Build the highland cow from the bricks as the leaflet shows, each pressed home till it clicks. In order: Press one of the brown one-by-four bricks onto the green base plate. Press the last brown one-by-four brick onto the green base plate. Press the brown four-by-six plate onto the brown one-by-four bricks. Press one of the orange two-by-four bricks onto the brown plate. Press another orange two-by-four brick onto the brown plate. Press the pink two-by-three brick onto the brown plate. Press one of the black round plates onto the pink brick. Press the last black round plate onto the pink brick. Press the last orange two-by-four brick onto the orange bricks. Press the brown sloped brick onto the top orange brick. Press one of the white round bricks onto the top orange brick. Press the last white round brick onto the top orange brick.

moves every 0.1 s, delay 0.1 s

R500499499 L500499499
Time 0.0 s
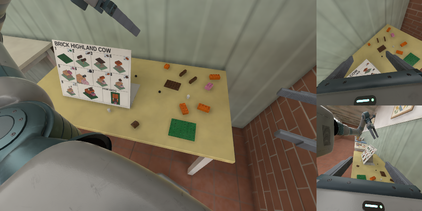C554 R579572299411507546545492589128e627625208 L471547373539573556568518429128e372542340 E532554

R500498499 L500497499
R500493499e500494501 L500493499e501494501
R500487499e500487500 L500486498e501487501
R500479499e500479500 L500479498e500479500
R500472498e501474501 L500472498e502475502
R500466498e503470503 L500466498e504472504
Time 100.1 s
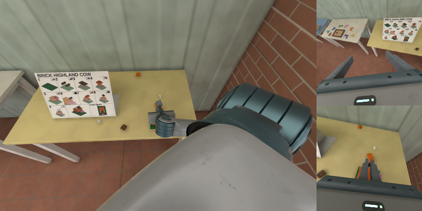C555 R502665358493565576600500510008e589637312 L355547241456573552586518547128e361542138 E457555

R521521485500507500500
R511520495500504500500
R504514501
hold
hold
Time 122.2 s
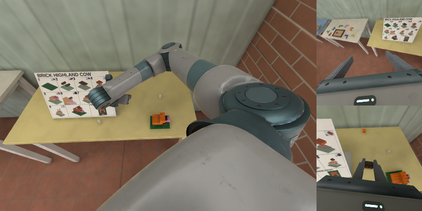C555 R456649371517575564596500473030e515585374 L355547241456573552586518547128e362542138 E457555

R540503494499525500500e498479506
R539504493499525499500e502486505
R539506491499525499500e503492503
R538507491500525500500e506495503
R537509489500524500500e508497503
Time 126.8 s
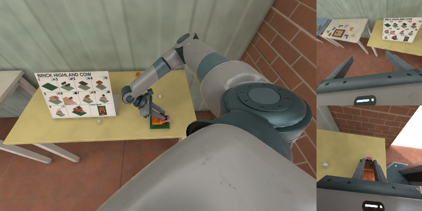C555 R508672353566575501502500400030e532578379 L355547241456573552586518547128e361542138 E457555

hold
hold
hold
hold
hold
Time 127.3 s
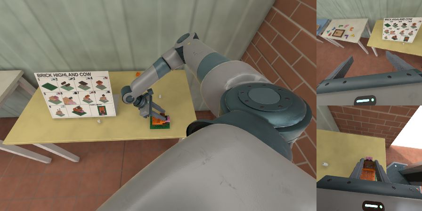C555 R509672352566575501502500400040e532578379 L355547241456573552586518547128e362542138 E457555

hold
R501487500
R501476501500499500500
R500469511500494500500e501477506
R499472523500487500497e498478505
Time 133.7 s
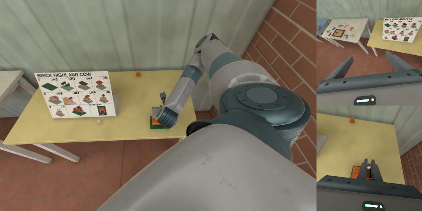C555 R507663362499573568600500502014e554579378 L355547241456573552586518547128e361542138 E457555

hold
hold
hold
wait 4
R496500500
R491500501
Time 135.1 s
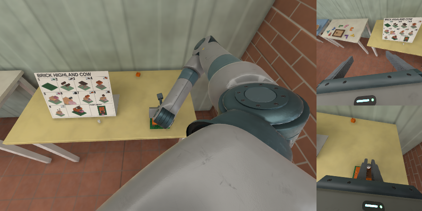C555 R504665363499573568600500502014e552581377 L355547241456573552586518547128e361542138 E457555

R501512498500499500500
R501508498
R501505499
R501504499
R501503499
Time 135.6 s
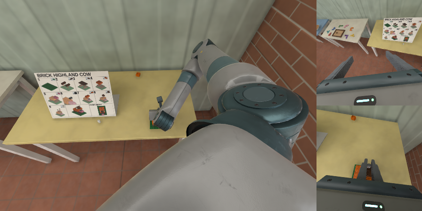C555 R504670362498573568600500503014e551584376 L355547241456573552586518547128e361542138 E457555

R501504499
R501504500
hold
hold
hold
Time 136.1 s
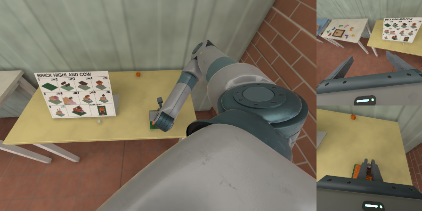C555 R504671362498573568600500503014e551585376 L355547241456573552586518547128e361542138 E457555

R501502500
R501503500
R501503500
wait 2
R501501500
R501499499500500500510
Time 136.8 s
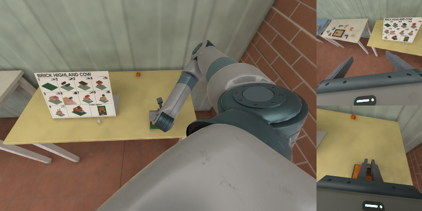C555 R504672362498573568600500503014e551585376 L355547241456573552586518547128e361542138 E457555

hold
hold
hold
hold
hold
hold
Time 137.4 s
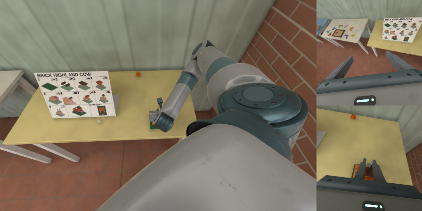C555 R504672362498573568600500503024e551585376 L355547241456573552586518547128e361542138 E457555

R501488500 L499505515501501500492
R501476501 L498512531501502500485
R502463508501496500500e513473507 L499519547502504499500
R504457517501493500500e527463507 L502524556502505500492
R505456530502489500500e553459502 L507526560503505500500
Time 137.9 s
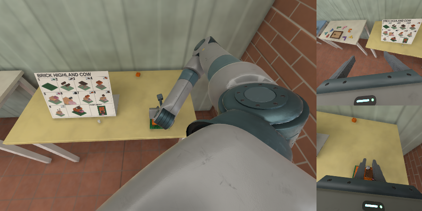C555 R504664363497573569600500505024e553582377 L354551251458573554588517545105e358543144 E457555

R508460540502487501500e577462491 L512528561503505500493
R510468550503485501500e586462483 L516529560504505499500
R511475556503484501500 L519531559504505499492
R510483559503484501500 L520532557504505499500
R509489558503485501500 L521534556503506499493
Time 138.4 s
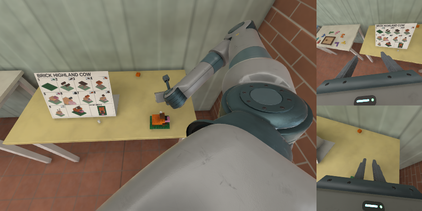C555 R507650381484571569597500524024e580566374 L359563276463571560591514540090e349549164 E457555

R509495554503486501500 L521535555503506499500
R508500547502487501500 L523537553503506499492
R506504538502489501500 L524537552504505500500
R504507529501492501500 L525539550504505500493
R502506518501495501500 L525540548504505499500
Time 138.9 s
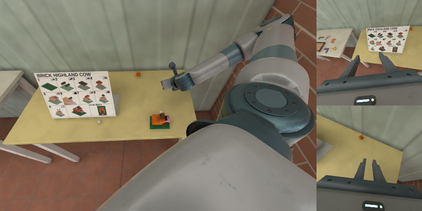C555 R509650401471569566591499541024e600557364 L368579298468569565594512533068e346559185 E457555

L525542547503505499492
L525543545503505499500
L526545544503506499493
L525547542503506499500
L525549540503506499492
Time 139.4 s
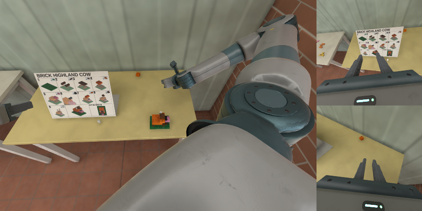C555 R510651405468568566590500544024e601557363 L378597318475567570596509526053e348573203 E457555

L525550538504505499500
L525551536504505498493
L524553534503505498500
L522555531503506498494
L521557529503506499500
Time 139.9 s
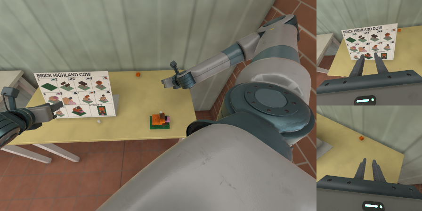C555 R510651404468568566590500544024e601557363 L389620336482564574598506518032e356591215 E457555

L520559526503506499500
L520560524503505499500
L519562520503505498500e524538504
L517563517503505498500e525538502
L515565514503505498500
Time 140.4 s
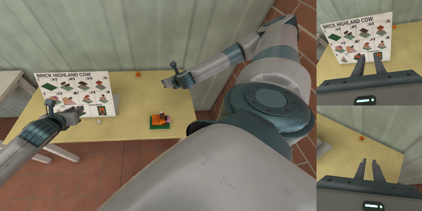C555 R510651404468568566590500544024e601557363 L397643345489562577599504512032e363603218 E457555

L513565511503505498500
L511564507503505498500
L509559504503505499500
L506551501502504499500
L503537502
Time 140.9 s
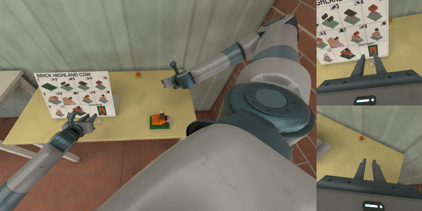C555 R510651404468568566590500544024e601557363 L403671350496559580600501504032e374618217 E457555

L501524502
L499513502
L499507502
hold
hold
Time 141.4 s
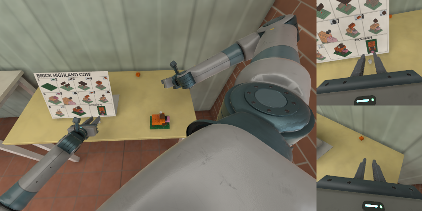C555 R510651404468568566590500544024e601557363 L403678351497559581600500503032e376620218 E457555

hold
hold
hold
hold
R499498498 L500498497
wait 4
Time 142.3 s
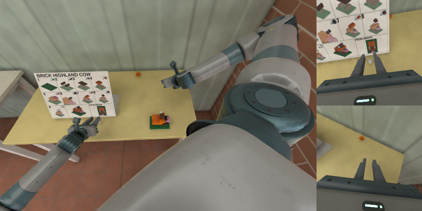C555 R510651404468568566590500544024e601557363 L403678351497559581600500503032e376620218 E457555

L499507501
L498516503
L498523503
L499524502501501500494e512511503
L499521500e512511501
L499517498
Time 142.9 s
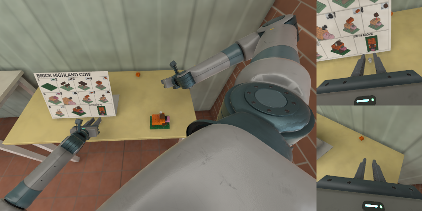C555 R510651404468568566590500544024e601557363 L402684352498559581600500503026e379622219 E457555

L500510498
hold
hold
L500499499500500500494
hold
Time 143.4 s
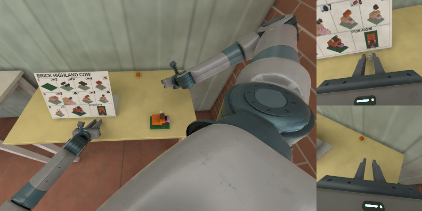C555 R509651404468568566590500544024e601557363 L402689352498559581600500502026e381625219 E457555

L500499499500500500480
hold
hold
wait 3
L500486499
L501473499
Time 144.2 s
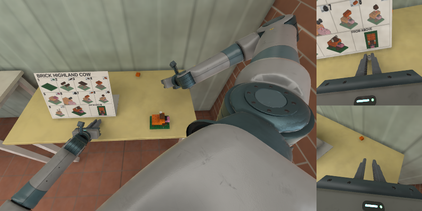C555 R509651404468568566590500544024e601557363 L402689352498559581600500502014e381625219 E457555

L511458499
L523452497
L539453495
L550457494
L559464494e517512512
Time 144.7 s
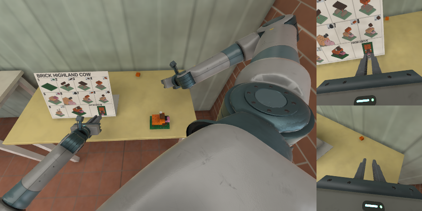C555 R510651404468568566590500544024e601557363 L410673351498559581600500502014e377621219 E457555

L563470494
L566476493
L566480493
L567484492
L568487492
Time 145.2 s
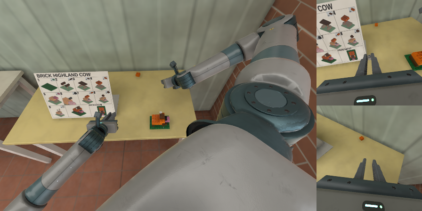C555 R509651404468568566590500544024e601557363 L436662349498559581600500502014e386627225 E457555

L569489493e545522522
L570491493
L570492493
L570495493
L570497493
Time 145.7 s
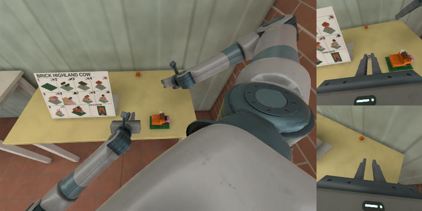C555 R509651404468568566590500544024e601557363 L465658346498559581600500502014e404636233 E457555

L569498493
L569500494
L567503495
L560507497
L549510499
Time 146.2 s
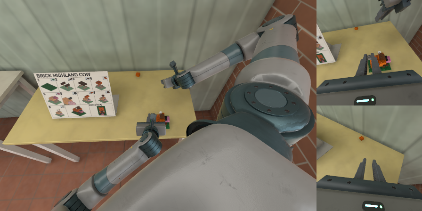C555 R509651404468568566590500544024e600557363 L493659345498559581600500503014e426641241 E457555

L532513502e525500509
L516515503e511499506
L505511502
L500506500
hold
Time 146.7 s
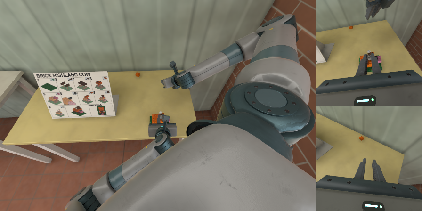C555 R509651404468568566590500544024e600557363 L503664346498559581600500502014e436642244 E457555

hold
L500499499
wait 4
L500500498
L499501497
L499507498
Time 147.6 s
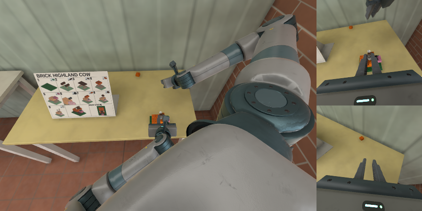C555 R509651404468568566590500544024e600557363 L503664346498559581600500502014e436642244 E457555

L499512498
L499513500
L500511500
L500507500
L500505500
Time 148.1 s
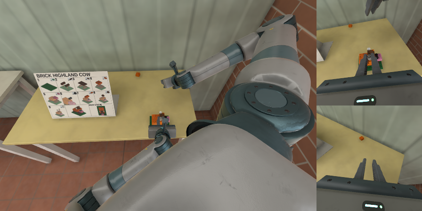C555 R509651404468568566590500544024e600557363 L503669346498559581600500502014e436643242 E457555

L500503499
L500502499
L500503499
L500503499
hold
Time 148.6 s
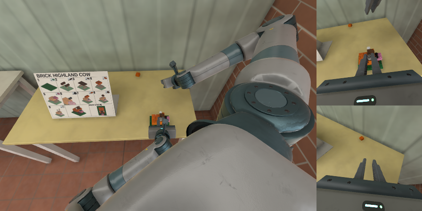C555 R509651404468568566590500544024e600557363 L503670346498558581600500502014e436643242 E457555

hold
hold
L500501499
L500499499
hold
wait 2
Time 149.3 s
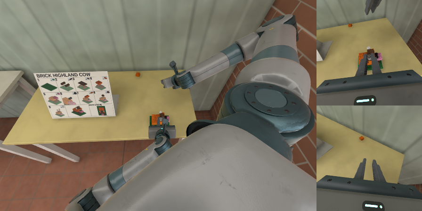C555 R509651404468568566590500544024e600557363 L503670346498558581600500502014e436643242 E457555

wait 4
L500497499
L500495499
hold
L500496499
L500499499
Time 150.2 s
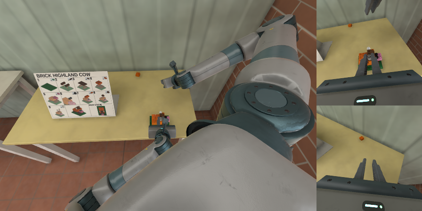C555 R509651404468568566590500544024e600557363 L503669346498559581600500502014e436643242 E457555

L500501499
L500503499
L500504499
L500504499
L500503499
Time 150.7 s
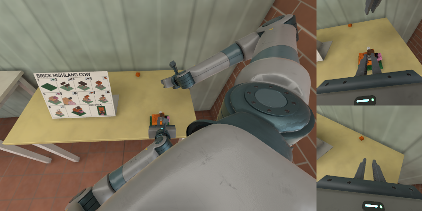C555 R509651404468568566590500544024e600557363 L503670346498559581600500502014e436643242 E457555

hold
hold
L500501499
L500499499
hold
hold
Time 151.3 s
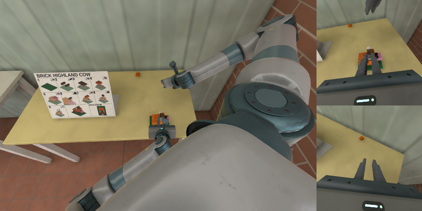C555 R509651404468568566590500544024e600557363 L503670346498558581600500502014e436643242 E457555

hold
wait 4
L500497499
L500495499
L500487498
L500480497
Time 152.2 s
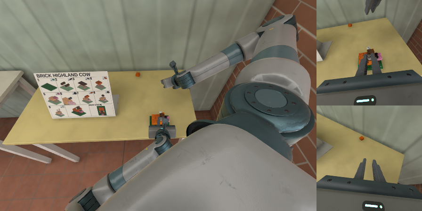C555 R509651404468568566590500544024e600557363 L503670346498559581600500502014e436643242 E457555

L500482497
L500489498
hold
hold
hold
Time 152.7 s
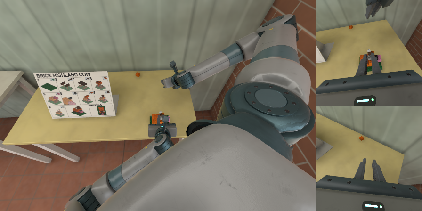C555 R509651404468568566590500544024e600557363 L503664346498559581600500502014e436642244 E457555

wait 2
L500505499
L500510500
L499513500
L499511500
L500508500
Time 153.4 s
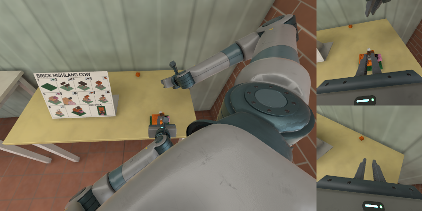C555 R509651404468568566590500544024e600557363 L503668346498559581600500502014e436642243 E457555

L500505500
L500503500
L500502499
L500503499
L500503499
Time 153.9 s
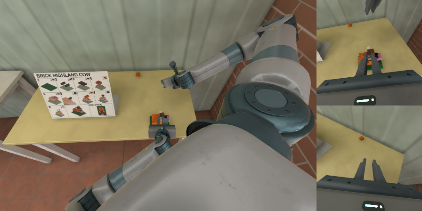C555 R509651404468568566590500544024e600557363 L503670346498559581600500502014e436643242 E457555

hold
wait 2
L500501499
L500499499
hold
hold
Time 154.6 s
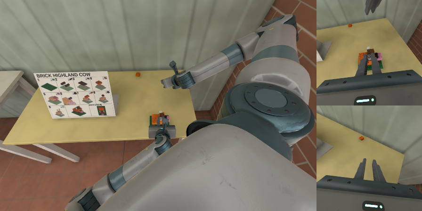C555 R509651404468568566590500544024e600557363 L503670346498558581600500502014e436643242 E457555

hold
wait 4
L500497499
L500495499
L500487498
L500480497
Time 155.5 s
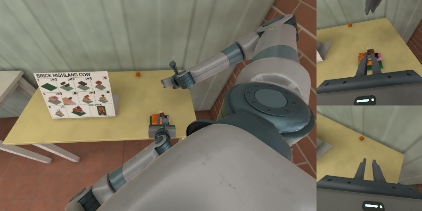C555 R509651404468568566590500544024e600557363 L503669346498559581600500502014e436643243 E457555

L500481497
hold
hold
hold
hold
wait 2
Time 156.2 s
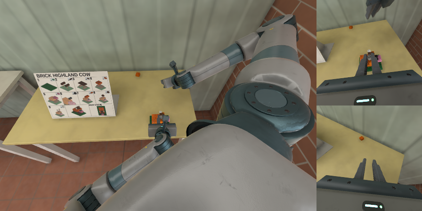C555 R509651404468568566590500544024e600557363 L503664346498559581600500502014e435642244 E457555

L500506499500499500500
L500511500
L500514500
L500511501
L499508500
L500504500
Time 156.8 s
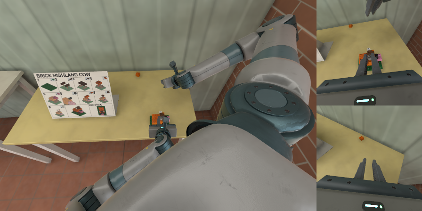C555 R509651404468568566590500544024e600557363 L503668346497559581600500503014e436642243 E457555

L500503499
L500503499
L500503499
L500503499
hold
